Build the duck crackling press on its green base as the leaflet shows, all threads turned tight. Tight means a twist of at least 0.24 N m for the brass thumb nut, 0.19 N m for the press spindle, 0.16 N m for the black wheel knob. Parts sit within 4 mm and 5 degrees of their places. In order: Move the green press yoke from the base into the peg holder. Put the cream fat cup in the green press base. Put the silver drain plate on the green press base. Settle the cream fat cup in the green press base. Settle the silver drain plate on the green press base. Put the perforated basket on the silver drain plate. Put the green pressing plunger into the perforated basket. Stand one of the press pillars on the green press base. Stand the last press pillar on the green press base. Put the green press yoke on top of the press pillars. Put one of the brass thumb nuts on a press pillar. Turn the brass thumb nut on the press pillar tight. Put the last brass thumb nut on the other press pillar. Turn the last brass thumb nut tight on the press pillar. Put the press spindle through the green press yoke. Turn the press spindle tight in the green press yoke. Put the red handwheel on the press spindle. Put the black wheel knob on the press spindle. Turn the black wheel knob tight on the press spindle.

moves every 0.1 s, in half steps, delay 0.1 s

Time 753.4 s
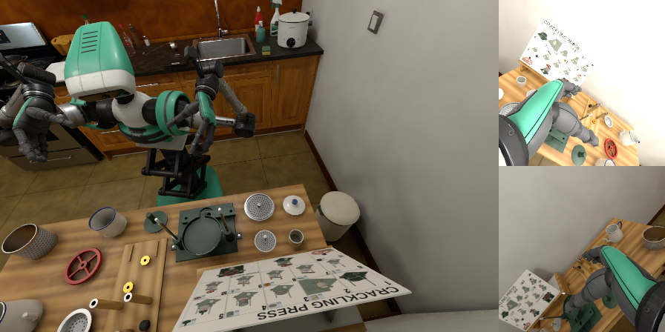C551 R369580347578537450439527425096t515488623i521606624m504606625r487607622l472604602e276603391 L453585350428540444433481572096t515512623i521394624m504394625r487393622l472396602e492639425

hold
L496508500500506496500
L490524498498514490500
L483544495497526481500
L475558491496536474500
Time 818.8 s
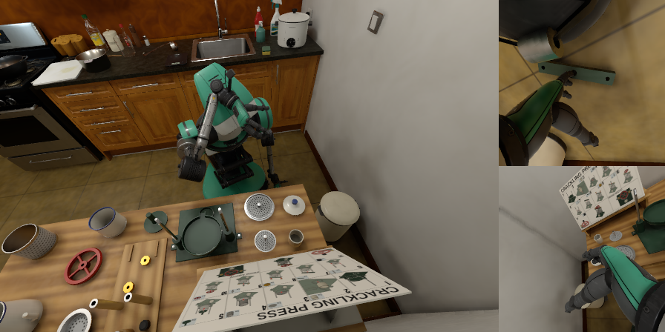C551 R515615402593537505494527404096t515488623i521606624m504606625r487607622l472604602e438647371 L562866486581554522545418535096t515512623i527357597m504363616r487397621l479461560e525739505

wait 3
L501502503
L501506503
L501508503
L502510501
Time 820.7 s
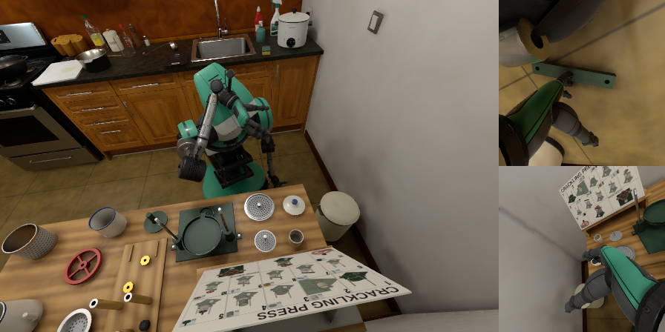C551 R515615402593537505494527404096t515488623i521606624m504606625r487607622l472604602e438647371 L562871487581554522545418536096t515512623i527357596m503366617r487397621l479461560e524742491

L500500500500500500500i498503504m506492495
Lm506494496
Li497504504m506496498
Li496504505m506497499
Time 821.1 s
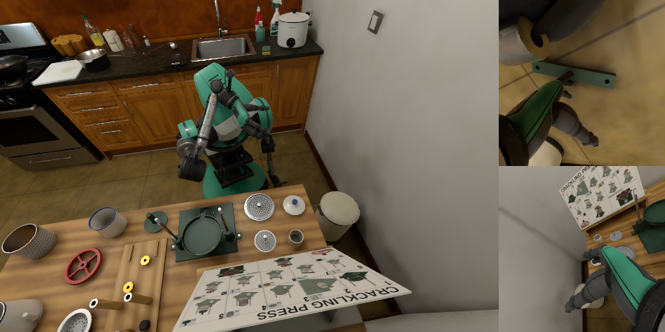C551 R515615402593537505494527404096t515488623i521606624m504606625r487607622l472604602e438647371 L562871487581555523545419537096t515512623i528356597m504364616r487397621l479461560e525742492

Li495504504m505497499
Li494503503m505495498
Li495510509m504493495
Li495507508m504491493
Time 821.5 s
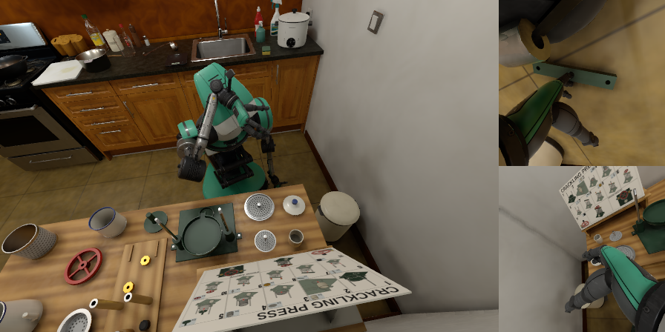C551 R514615402593537505494527404096t515488623i521606624m504606625r487607622l472604602e438648371 L562872486580556522546419537096t515512623i527358599m504366618r487397621l479461560e525742492

Li495506507m504494494
Lm504495494
hold
Lm505492493
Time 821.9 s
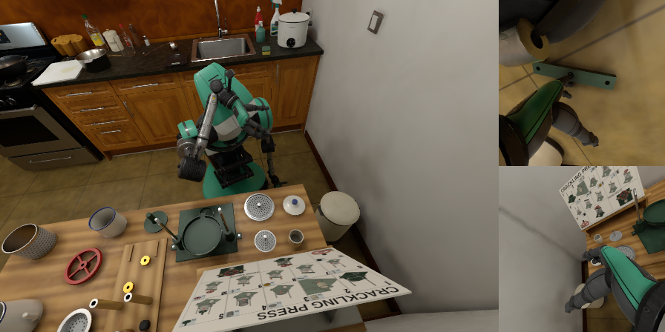C551 R514615402593537505494527404096t515488623i521606624m504606625r487607622l472604602e438647371 L562872487580556522546419537096t515512623i526359600m504368618r487397621l479461560e525742492

Lm506486490
hold
Lm507487490
Lm508487490
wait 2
L500496500m509487490
L500494500
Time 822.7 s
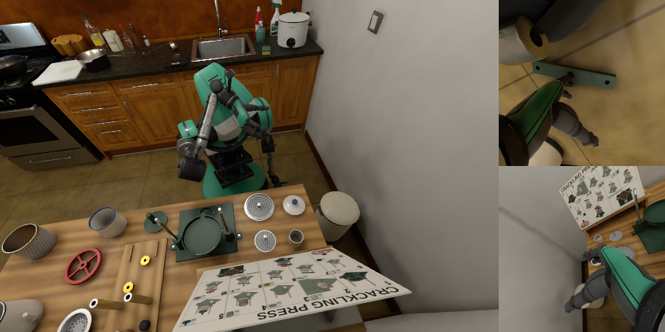C551 R514615402593537505494527404096t515488623i521606624m504606625r487607622l472604602e438647371 L562872487580556522546419537096t515512623i527358599m504366617r487397621l479461560e525742492

L498492499m509487490
L498492499m508487489
L500490500m507488490
L500490500
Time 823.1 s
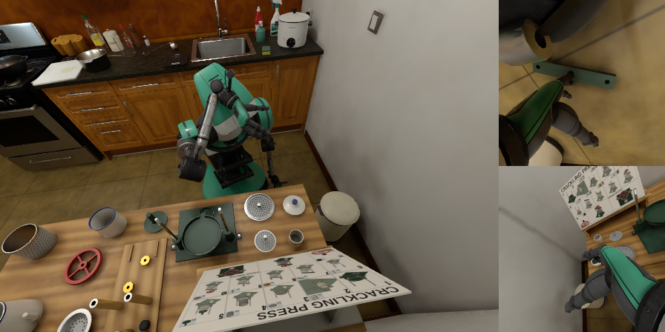C551 R515615402593537505494527404096t515488623i521606624m504606625r487607622l472604602e438647371 L562871487580555523545419536096t515512623i528357598m505363615r487397621l479461560e524741495

L500488500i493508508m506491492
L503486499
L502486501i493507507m507492493
L500486500
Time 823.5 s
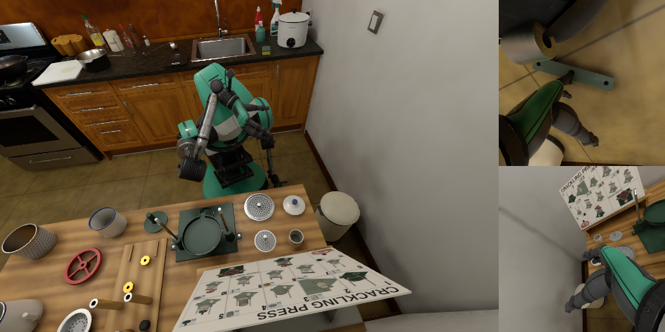C551 R515615402593537505494527404096t515488623i521606624m504606625r487607622l472604602e438647371 L562868486581554523545418536096t515512623i528358599m506360614r487397621l479461560e524740501

L498484499i492505505m508494494
L499484502m508497496
L497492503i498503503m504493493
Lm504492492
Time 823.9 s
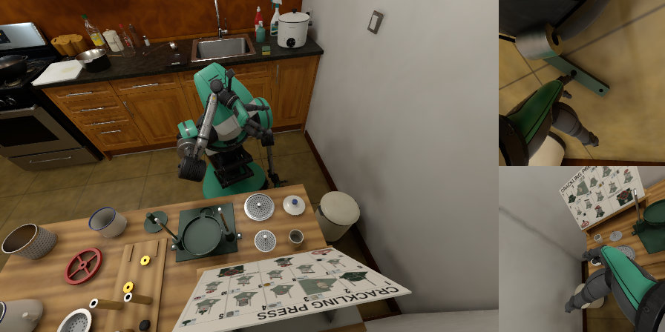C551 R515615402593537505494527404096t515488623i521606624m504606625r487607622l472604602e438647371 L562865486581554523545418536096t515512623i521363604m510355609r487397621l479461560e525739506

Lm504493492
Lm504494492
Lm504494492
Lm505493492
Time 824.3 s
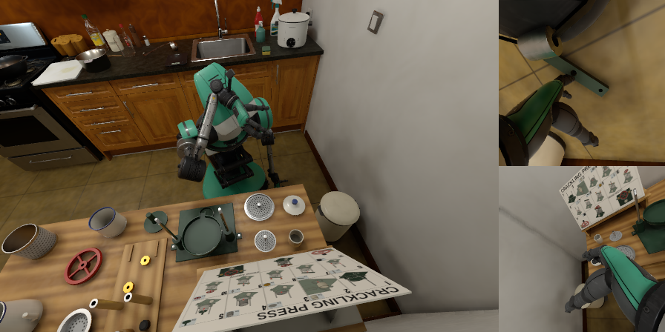C551 R515615402593537505494527404096t515488623i521606624m504606625r487607622l472604602e438647371 L562865487581555522545418536096t515512623i521365606m513350604r487397621l479461560e525739507

Lm505493492
Lm505493491
L498502499m504494491
L498498499m505494490
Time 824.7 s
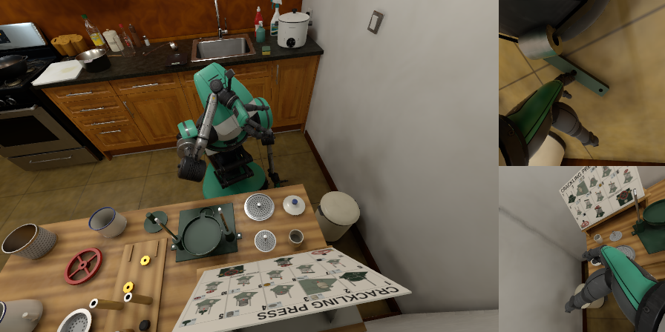C551 R514615402593537505494527404096t515488623i521606624m504606625r487607622l472604602e438647371 L562865487580555522545419537096t515512623i521365606m516347601r487397621l479461560e525738507

L496492500m505494491
L498486499m503496494
L498486499
L503488499m501500499
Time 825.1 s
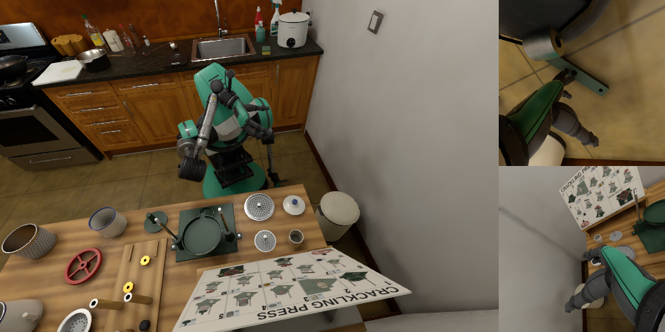C551 R515615402593537505494527404096t515488623i521606624m504606625r487607622l472604602e438647371 L562863487581555522545419536096t515512623i521365606m521340590r487397621l479461560e526738509

L502492501
L500494500
hold
hold
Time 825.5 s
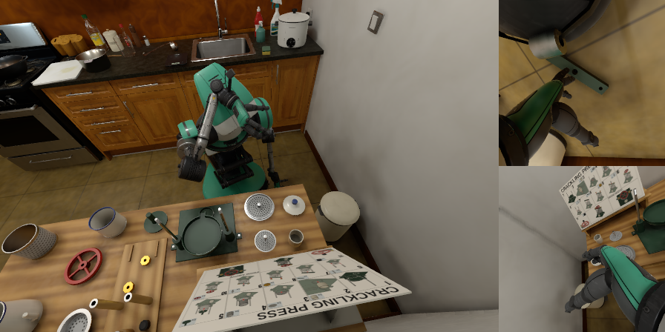C551 R515615402593537505494527404096t515488623i521606624m504606625r487607622l472604602e438647371 L562862486581555522545418536096t515512623i521365606m522340589r487397621l479461560e526737512

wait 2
Li504495495m487509514
hold
Li504495495m488510514
Li502496495m492510511
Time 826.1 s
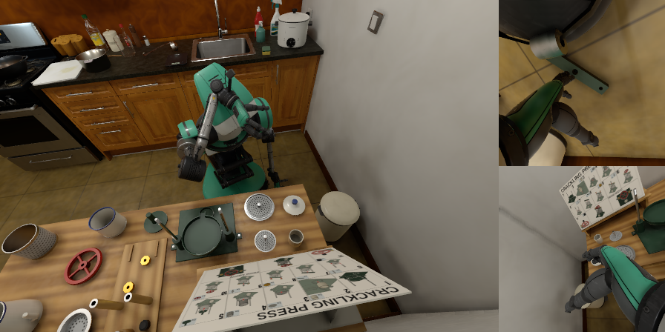C551 R515615402593537505494527404096t515488623i521606624m504606625r487607622l472604602e438647371 L562862486581554522545418536096t515512623i524361603m512346600r487397621l479461560e526737512

Li501496495
Li501496494
hold
hold
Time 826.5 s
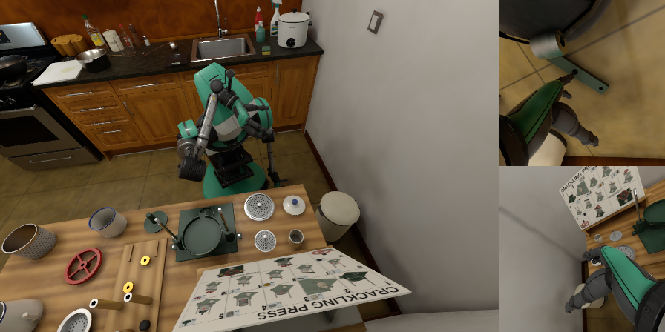C551 R515615402593537505494527404096t515488623i521606624m504606625r487607622l472604602e438647371 L562862486581554522545418536096t515512623i526359600m504356611r487397621l479461560e526737512

Li501496494
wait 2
L503504497500506500500
L506508492503512499500
L505510489503514499500i500497496
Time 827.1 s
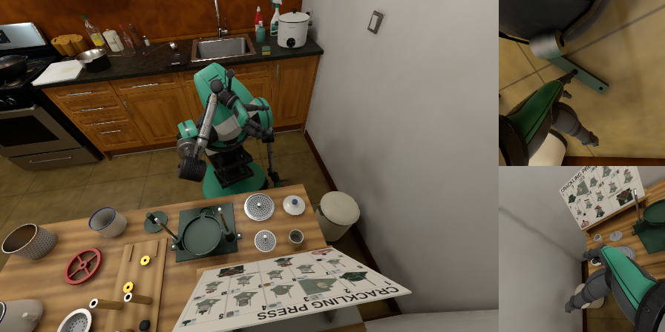C551 R515615402593537505494527404096t515488623i521606624m504606625r487607622l472604602e438647371 L562862486581554521546418535096t515512623i527356597m504356611r487397621l479461560e526737511

L502512490503514499500
L502512495i500497496
L502510496
hold
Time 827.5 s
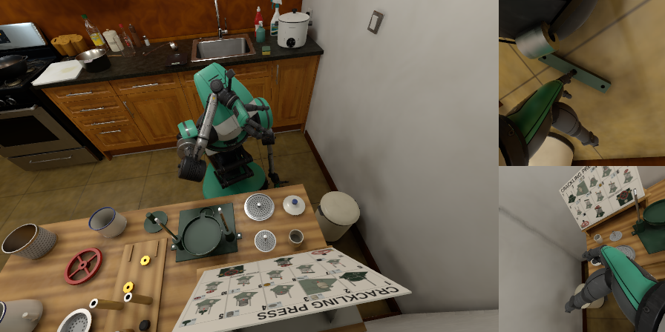C551 R515615402593537505494527404096t515488623i521606624m504606625r487607622l472604602e438647371 L563864484583553515548417529096t515512623i527355595m504356611r487397621l479461560e526738507

hold
Li500499499
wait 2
L501500503i500500501
L502504505
